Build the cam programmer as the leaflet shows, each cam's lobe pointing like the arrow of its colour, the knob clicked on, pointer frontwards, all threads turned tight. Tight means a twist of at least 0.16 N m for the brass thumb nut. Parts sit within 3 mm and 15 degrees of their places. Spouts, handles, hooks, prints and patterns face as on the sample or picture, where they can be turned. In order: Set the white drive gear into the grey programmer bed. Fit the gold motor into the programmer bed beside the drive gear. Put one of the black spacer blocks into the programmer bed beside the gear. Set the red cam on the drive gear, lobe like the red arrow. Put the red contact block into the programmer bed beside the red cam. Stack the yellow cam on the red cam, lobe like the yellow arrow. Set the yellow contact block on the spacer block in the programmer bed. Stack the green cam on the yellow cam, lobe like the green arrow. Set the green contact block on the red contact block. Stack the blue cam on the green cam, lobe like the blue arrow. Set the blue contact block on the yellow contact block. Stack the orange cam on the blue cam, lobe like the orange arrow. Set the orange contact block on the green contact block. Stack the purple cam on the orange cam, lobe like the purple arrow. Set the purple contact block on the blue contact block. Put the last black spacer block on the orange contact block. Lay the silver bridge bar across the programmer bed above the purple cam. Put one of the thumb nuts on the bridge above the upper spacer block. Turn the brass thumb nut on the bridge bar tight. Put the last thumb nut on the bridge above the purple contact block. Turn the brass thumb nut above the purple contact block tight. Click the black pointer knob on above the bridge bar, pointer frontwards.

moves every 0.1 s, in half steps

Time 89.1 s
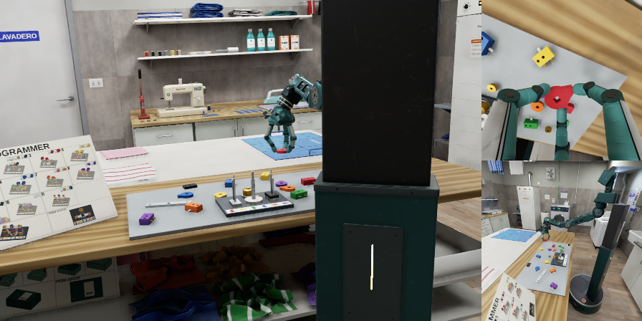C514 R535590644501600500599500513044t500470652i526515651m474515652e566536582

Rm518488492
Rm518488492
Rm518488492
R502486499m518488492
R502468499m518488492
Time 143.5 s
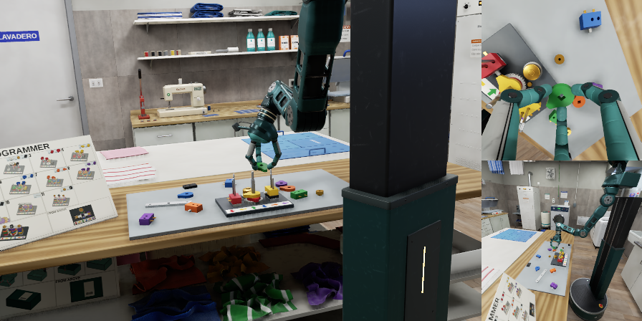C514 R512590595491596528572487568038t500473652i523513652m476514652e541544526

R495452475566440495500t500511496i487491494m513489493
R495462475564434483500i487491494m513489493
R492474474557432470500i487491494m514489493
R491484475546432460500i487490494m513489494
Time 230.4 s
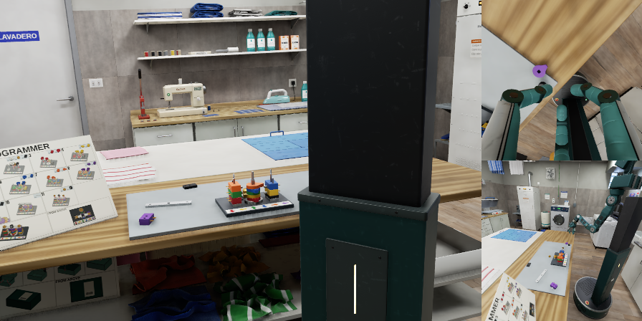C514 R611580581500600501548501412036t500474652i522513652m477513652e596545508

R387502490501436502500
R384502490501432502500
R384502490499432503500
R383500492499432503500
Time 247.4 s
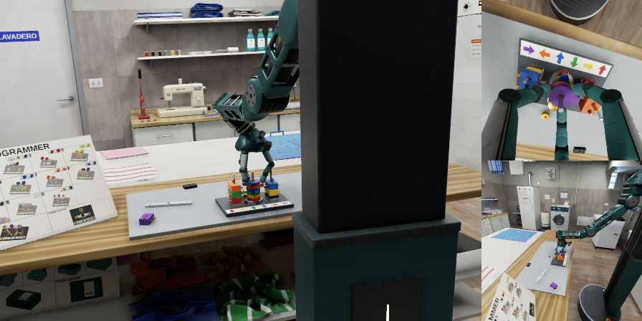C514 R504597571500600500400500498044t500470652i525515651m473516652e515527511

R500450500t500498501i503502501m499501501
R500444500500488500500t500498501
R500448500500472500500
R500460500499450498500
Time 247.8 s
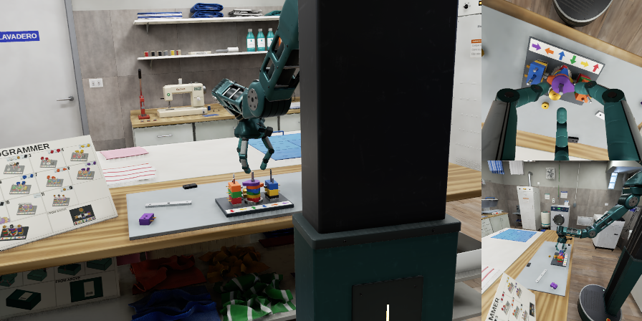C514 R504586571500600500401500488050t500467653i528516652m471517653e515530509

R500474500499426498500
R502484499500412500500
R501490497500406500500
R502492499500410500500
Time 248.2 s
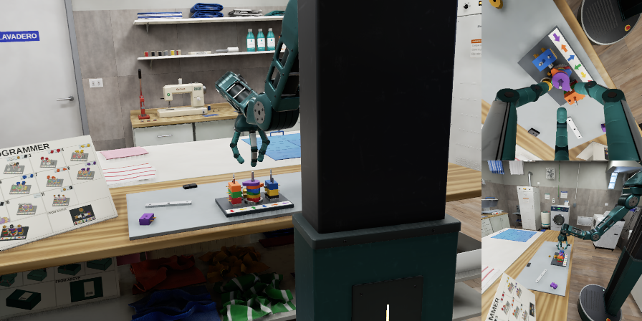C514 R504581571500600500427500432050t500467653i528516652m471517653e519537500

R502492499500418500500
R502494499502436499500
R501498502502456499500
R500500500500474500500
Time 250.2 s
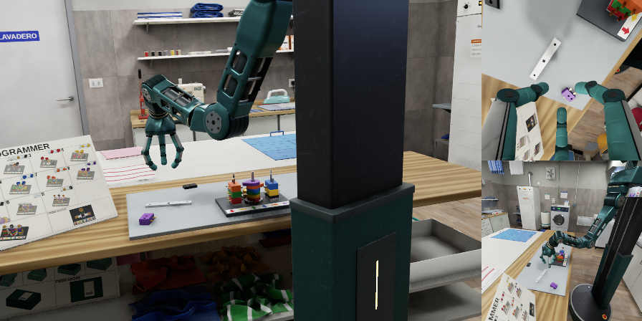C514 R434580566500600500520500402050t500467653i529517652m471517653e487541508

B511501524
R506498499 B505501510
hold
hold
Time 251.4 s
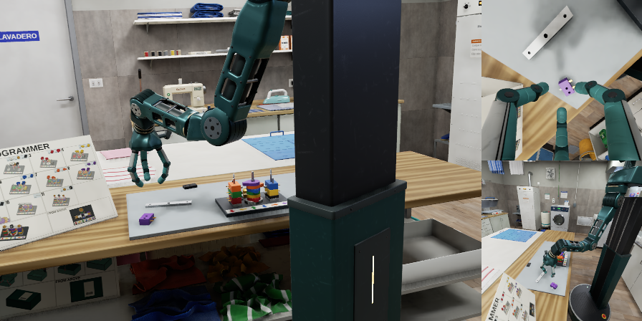C514 R426592555500600500542500409050t500467653i529517652m471517653e488544503

R481582442498462501500
R485564458498474501500
R491544475501484502500
R497522490
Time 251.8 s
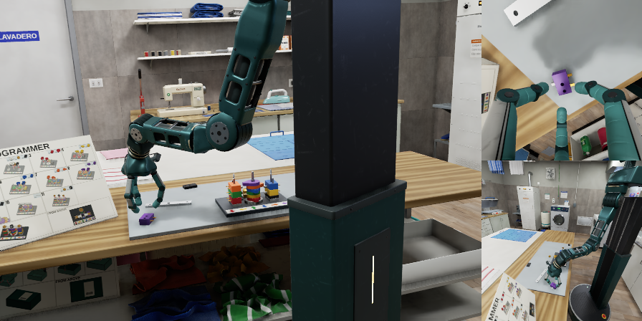C514 R423606546500600500560500420050t500467653i529517652m471517653e491546499

hold
hold
R501514502
R500528504
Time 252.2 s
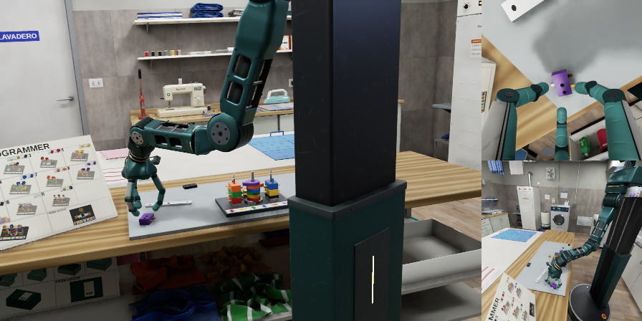C514 R423608546500600500560500420050t500467653i529517652m471517653e491546499

R500530504
R501524502t500503500i498499500m503498500
R500518500t500505500i496498500m505497500
R500512500t500505500m505497500
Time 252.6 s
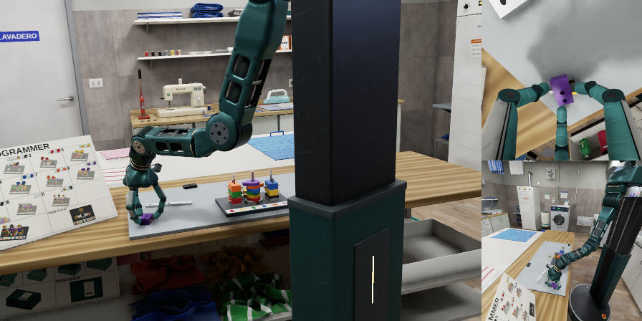C514 R423614546500600500560500420046t500469653i528516652m474515653e490546499

R500508500t500505500i496498500m505497500
Rt500504500i496498500
Rt500503499i497498499m504498498
Rt500509496i488493495m512493494
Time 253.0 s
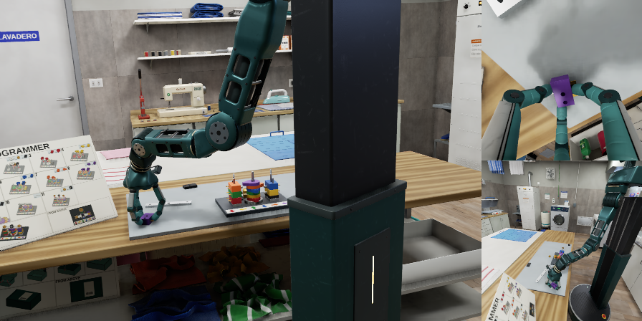C514 R423615546500600500560500420036t500474652i524514652m478513653e490546500

Rt500515494i482490491m519489490
Rt500512495i484491493m516491493
R500498500t500511496m513492494
R501484502t500510496i487492494m512493495
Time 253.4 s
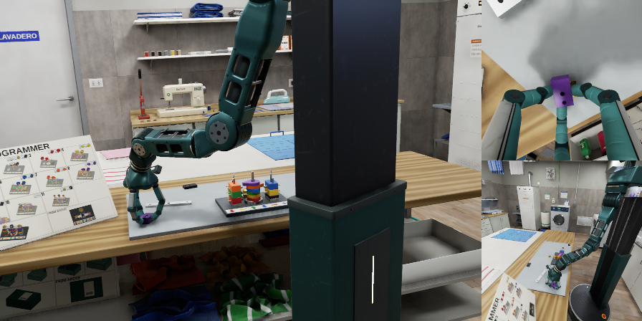C514 R423615546500600500560500420030t500477651i522512651m481511651e490546500

R504466503500506500500t500509497i488493495m511494496
R516456505500528500500t500508497i489494496m510494496
R532456507497552499500t500507497i490494496m509495496
R545460511497572499500t500506498i492495497m507496497
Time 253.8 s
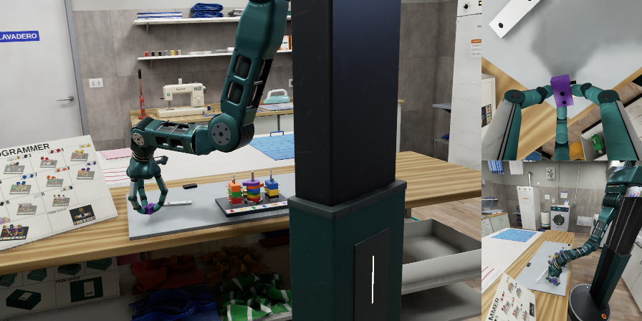C514 R426606547500600500542500409030t500477652i522513652m481511652e492546499

R552466514500586500500t500505498i493496497m506497497
R553472516503594501500t500504499i494496498m505497498
R554476515502594503500i495496498m504498498
R554476515506592510500t500503499i495496498
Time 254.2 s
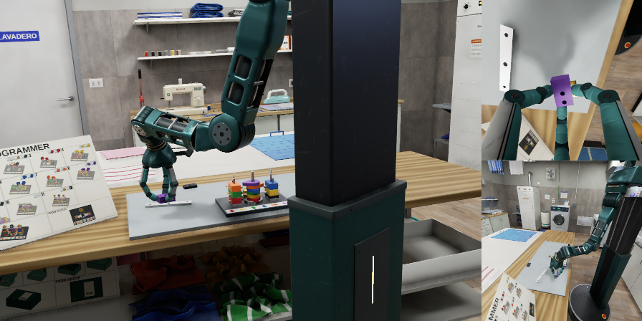C514 R438600550497600501476500403031t500476652i522513652m481511652e492546499

R554476515510590517500i496497498m503498499
R555476513510590522500t500502499i497497498
R555476513510588526500i497497499m502499500
R553478512511584533500i496497499
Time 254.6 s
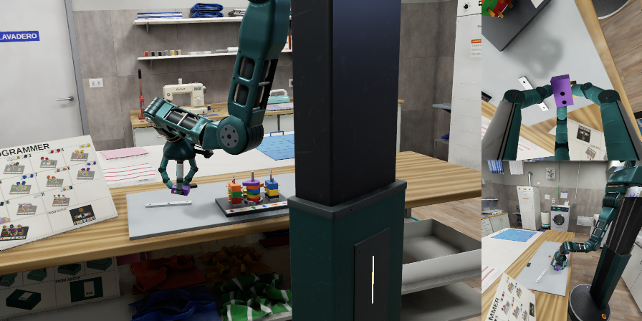C514 R450594554485598515420497440032t500476652i523513652m480511652e498548498

R550480511514582541500t500504498i495496498m504498498
R550480511517578546500i495496498
R549480509517576550500t500503499i496496498m504498498
R549478509511576551500t500504498i494495497m505497498
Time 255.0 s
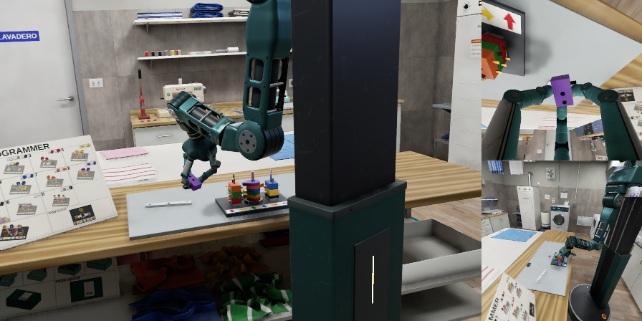C514 R460590557469586539405469493032t500476652i522513652m481511652e510551490

R551478513504576553500t500506498i492494496m507496497
R552478514498576554500i492494496
R552478514494574554500t500507497i491493496m508495496
R552478514488574553500i491493496
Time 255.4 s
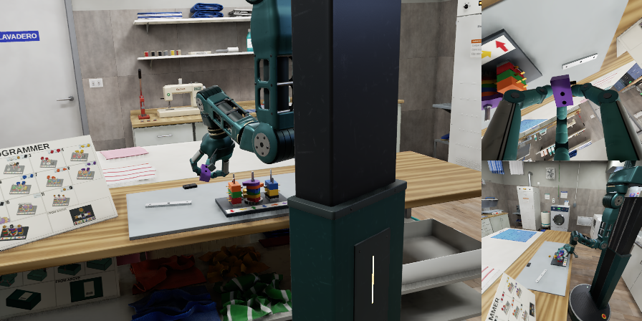C514 R471584560465573559436435542031t500476652i522513651m481511651e518551483

R553480513482574554500i491493496m508496497
R553484513479574553500t500508497i491493496
R552488514478574551500i490492495m509495496
R552492514475574549500i490492496
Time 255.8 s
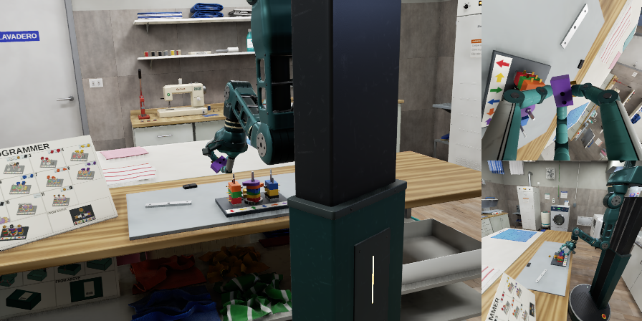C514 R483581564473570566498431572031t500476651i522513651m481511651e518551479

R551496517472574548500i490492496
R549498518470574544500i491492496
R550500515467576544500i491492496m508495497
R547500515464576538500i491492496
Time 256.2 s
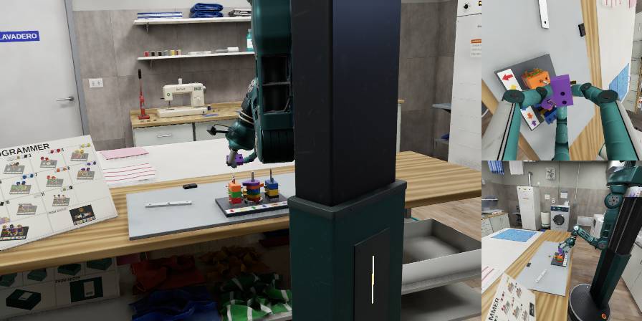C514 R495580567484578561561459568031t500476651i522513652m481511651e517551482

R547498517459576532500i492493496
R546500516454576528500t500507498i492493496m507496497
R546500516451576523500i492493496
R544500517453578518500i493493497
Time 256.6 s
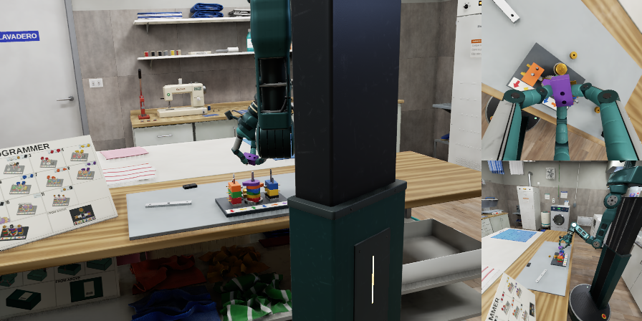C514 R506580570495593537595493529031t500476652i522513652m481511652e518551493

R544500517455578514500t500506498i494494497m505497498
R542502513460574511500t500504499i495494498m503498499
R537502513467568507500i496495498m502498499
R528504509477554504500t500503499i497496499m501499500
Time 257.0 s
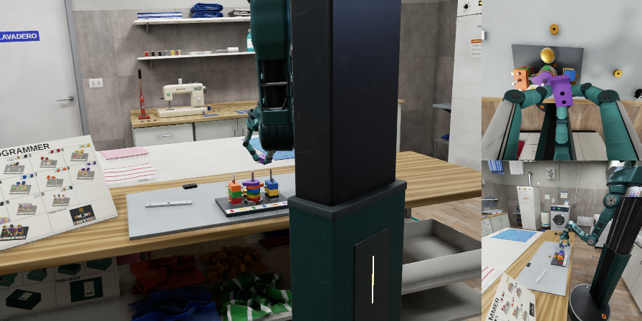C514 R515581573500600508597502474031t500476652i522513652m481511652e520549503

R520506507488538502500t500502499i498497499m500499500
R514510504493524499500t500501499i499498499m499500500
R507512501495512498500i499498499
R502510499497504499500t500501500i499498500
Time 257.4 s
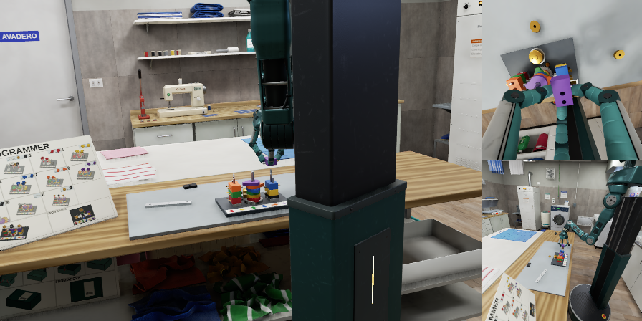C514 R518583574500600500589500455033t500476652i523513652m480512652e521549505

R500508500t500503499i496496498m505497498
Rt500506498i493494497m508495497
Ri493494497m507496497
Ri494495498
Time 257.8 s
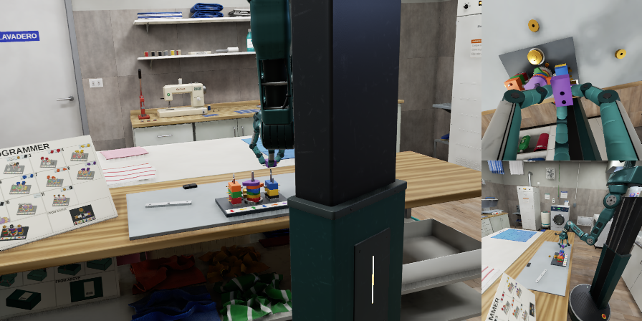C514 R518584574500600500589500454031t500476652i522513652m481511652e521549505

Rt500505498i495495498m504497498
Rt500504499i496496499m503498499
R502500499502498503500i497496498m502499499
R503502496504494507500t500503499i497496498
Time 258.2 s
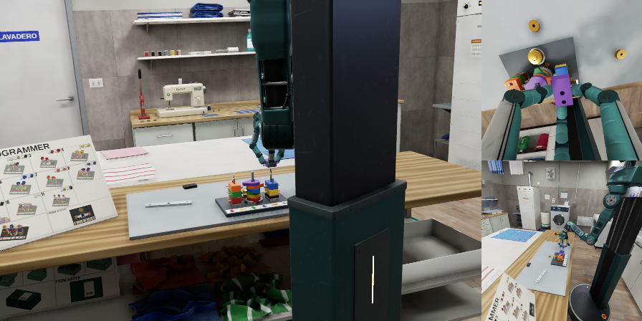C514 R518584574499600501589501455031t500476652i522513652m481511652e521549504

R503504494506492506500i498497499m501499500
R503508496505494504500t500502499i498497499m501499500
R501512497502496503500i498497499
R499514498i498497499
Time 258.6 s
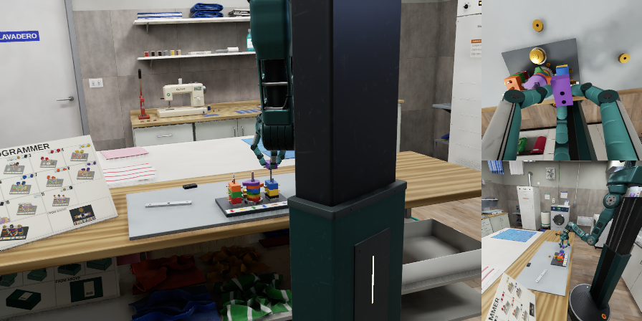C514 R519586573495600503591506459032t500476652i522513652m480511652e521549503

R500516500t500503499i498497499
R501516502i497497499
R500516500i497496499
R500516500i497496499
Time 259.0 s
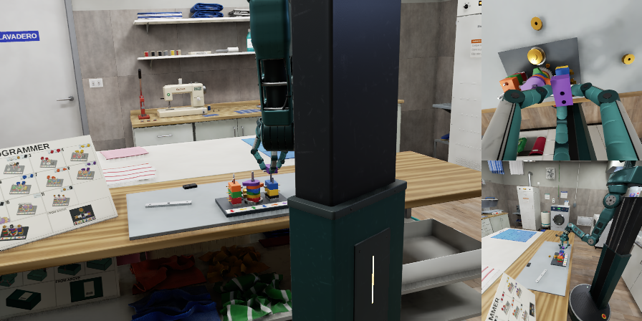C514 R519589573495600503591506459032t500476652i522513652m480511652e521549502

R500518500i498497499
R500518500i498497499
R500518500t500502499i498497499
R500520500i499498499m501499499
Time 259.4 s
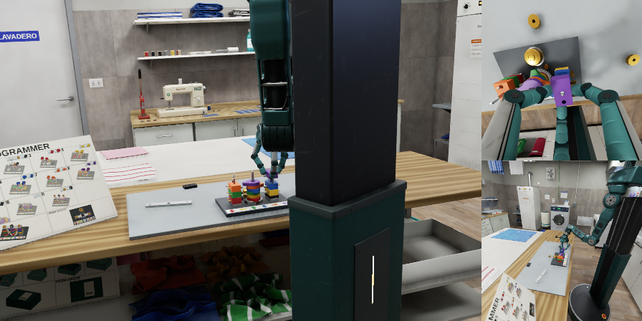C514 R519593573495600503591506459032t500476652i522513652m480511652e521550501

R500522500i499498499
R499520498t500503499i498497499m502499499
R499512498t500505498i495495498m504497498
Rt500506498i493494497m507495497
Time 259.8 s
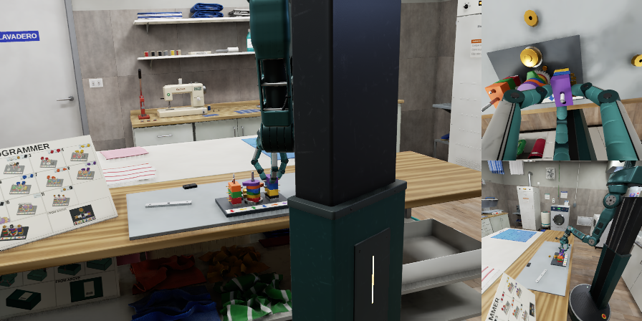C514 R519597573495600503591506459032t500476652i522513652m481511652e521550500

Ri493494497
Rt500506498i494494497m506496498
Rt500505498i495495498m504497498
R500502500t500502499i498498499m501499499
Rt500499500i501500500m499500500
Rt500498500i501501500m499501500
R500498500t500498500i502501500m498501500
R500490500t500497500i502501500m498501500
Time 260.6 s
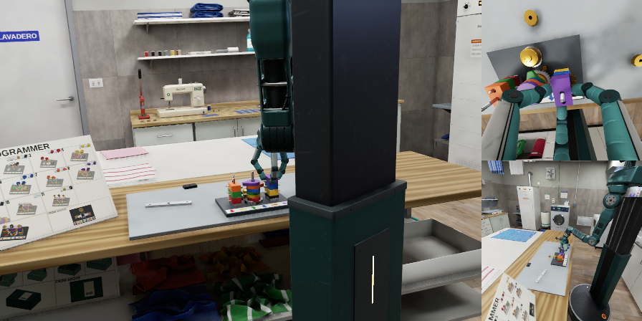C514 R519597573495600503591506459035t500474652i524514652m480512651e521550500

R501480502t500494500i505503500m493504500
R501462502
R497444502t500498501i502501501m495503501
R479434516t500499501i501500501m497502501
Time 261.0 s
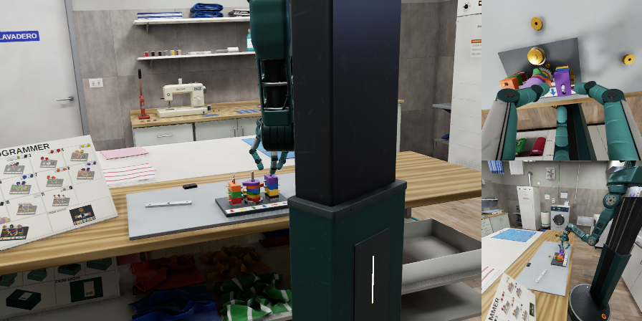C514 R518587573495600504591506459046t500469652i528516652m474515652e521549502

R458432535
R438438553499500498500t500499500
R424442565499502498500
R417446569497504499500
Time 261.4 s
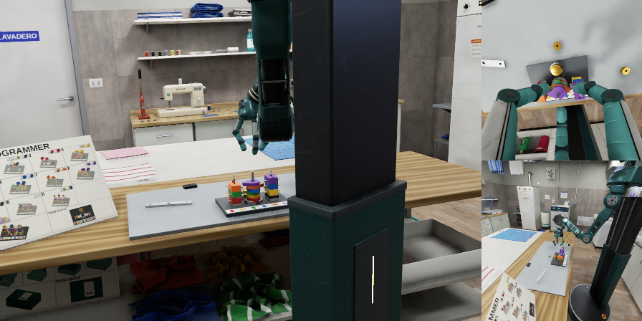C514 R504574585497600503591504458048t500468653i528516653m472516652e519546514

R417446569497506499500
R417446569500508500500
R418446567500508500500
R418446567500510500500
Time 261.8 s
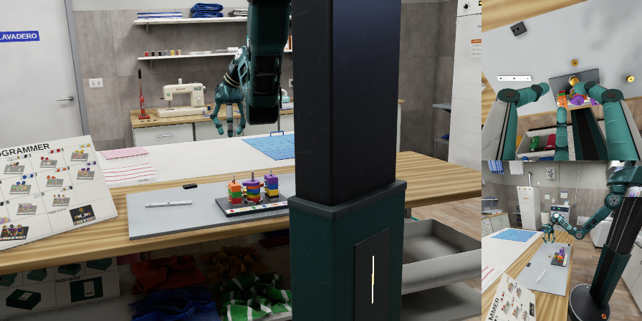C514 R485562600498600501588503453048t500468653i528516653m472516652e511537532

R417446569500512500500
R417448569499512498500
R417448569501512497500
R417446569502514499500
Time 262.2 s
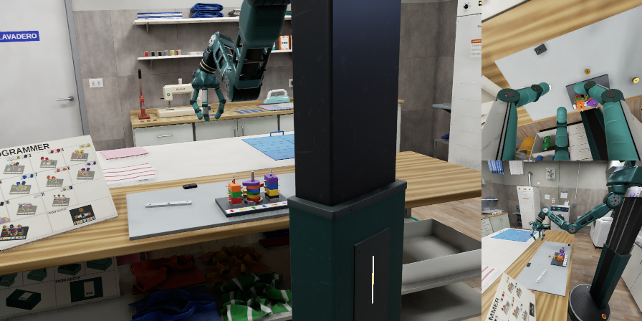C514 R467550616500600500583500445048t500468653i528516653m472516652e500523546

R419446568500516500500
R425450563500514500500
R434456558502514499500
R451468544502510499500
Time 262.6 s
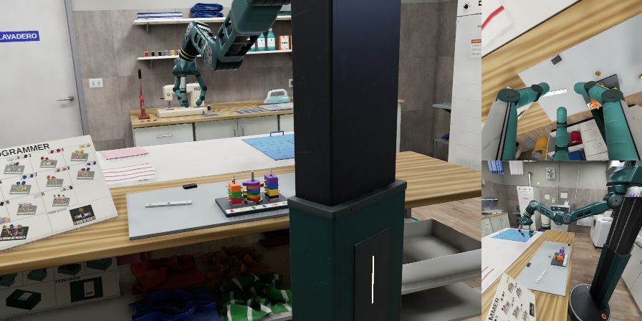C514 R451540629500600499577499436048t500468653i528516653m472516652e489501557

R468478529501506502500
R486490515501504502500
hold
hold
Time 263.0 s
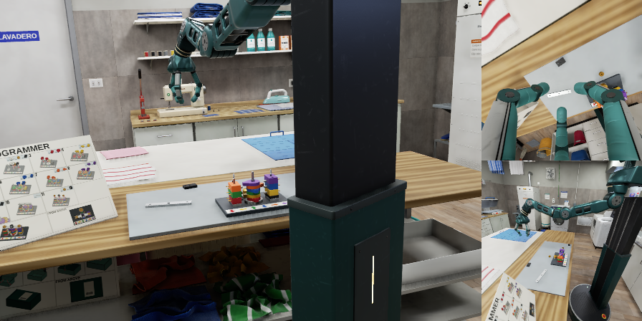C514 R448538631500600499575500434048t500468653i528516653m472516652e486493560

hold
R500500500
R500502500
R500508500e500510500
R500516500e500518500
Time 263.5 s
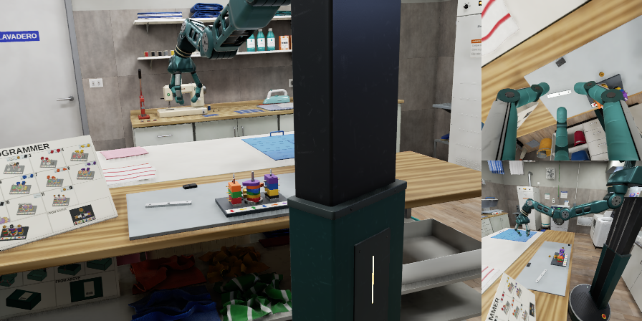C514 R448539631500600500575500434048t500468653i528516653m472516652e486494560

R500524500e500526500
R500532500e500532500
R500540500e500540500
R500548500e500546500
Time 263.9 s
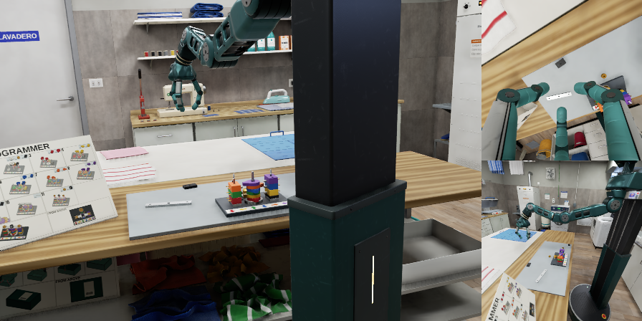C514 R448546631500600500575500434048t500468653i528516653m472516652e486501560

R500554500e501548497
R500548500e500544500
R500542500e500542500
R500542500e500542500
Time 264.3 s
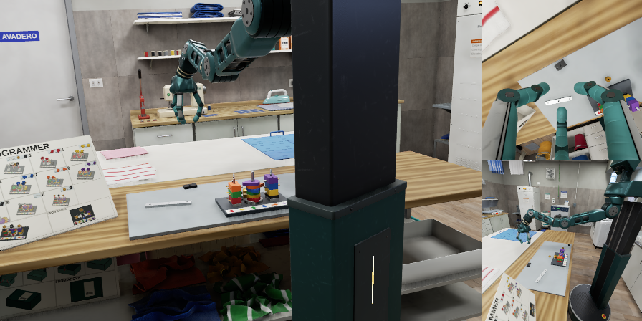C514 R448557631500600499575500434048t500468653i528516653m472516652e486511560

R500542500e500544500
R500542500e500544500
R500542500e500544500
R500542500e500544500
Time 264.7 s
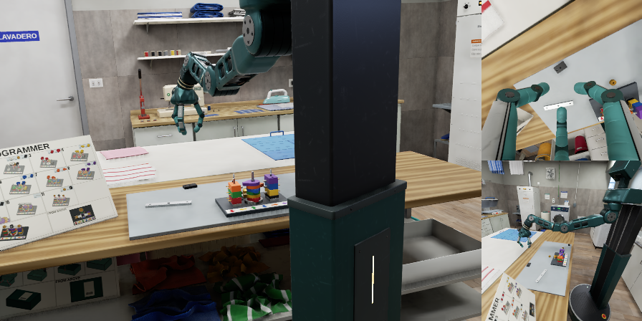C514 R448566631500600500575500434048t500468653i528516653m472516652e486521560

R500544500e500544500
R500544500e500544500
R500544500e500544500
R500544500e500544500
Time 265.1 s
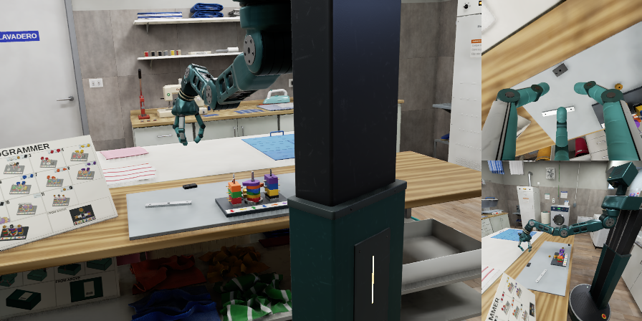C514 R448576631500600500575500434048t500468653i528516653m472516652e486530560

R500544500e500544500
R500542500e500544500
R500544500e500546500
R500544500e500546500
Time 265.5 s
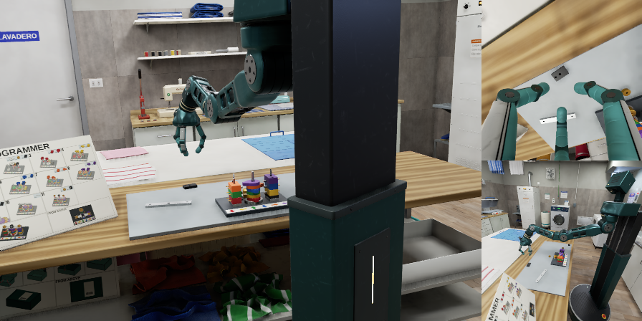C514 R448586631500600500575500434048t500468653i528516653m472516652e486540560

R500544500e500544500
R500546500e500546500
R500546500e500546500
R500544500e500546500
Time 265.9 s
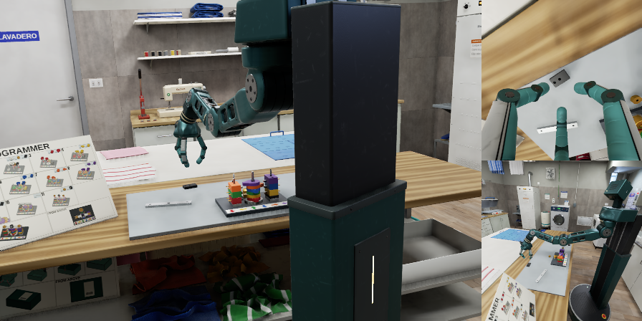C514 R448596631500600500575500434048t500468653i528516653m472516652e486550560

R500542500e500544500
R500538500e500544500
R500534500e500542500
R500524500e500532500
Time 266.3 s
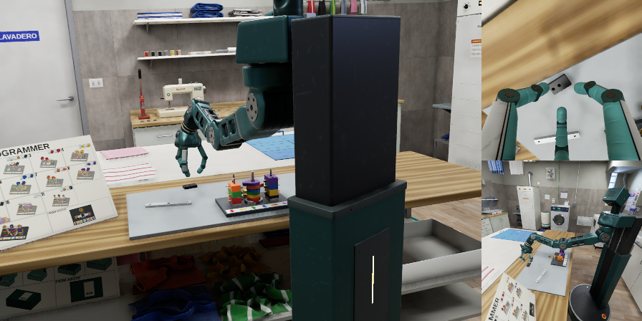C514 R448605631500600500575500434048t500468653i528516653m472516652e486560560

R500516500e502518499
R500508500
hold
hold
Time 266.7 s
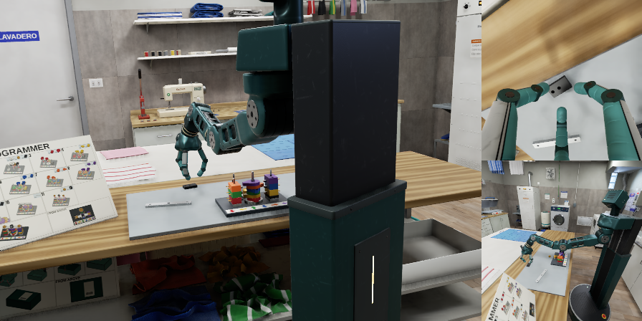C514 R448607631500600500575500434048t500468653i528516653m472516652e486562560

hold
R499518498
R501534497502500499500
R501540497
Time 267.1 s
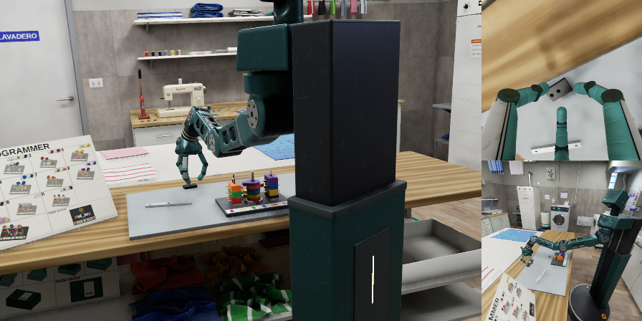C514 R448612631500600500575500434048t500468653i528516653m472516652e486564559

R499534498t500503500i497498500m502499500
R498524501t500505500i495497500m504498500
R500516500t500505500i495497500
R500508500t500505500i495497500m504498500
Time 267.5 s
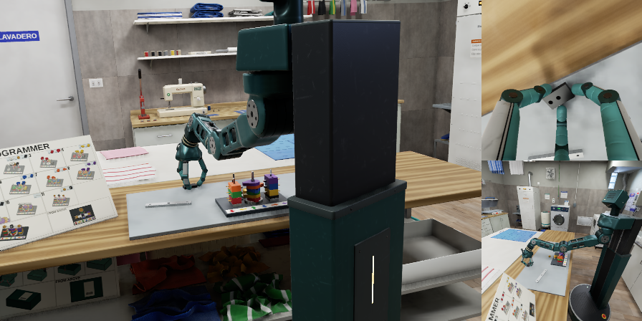C514 R448616631500600500575500434039t500473653i524514653m476514652e486566559

R500506500t500501500i498499500m501500500
Rt500507498i490495496m508495497
Rt500513495i483490492m516491493
Rt500514494i481489491m517490492
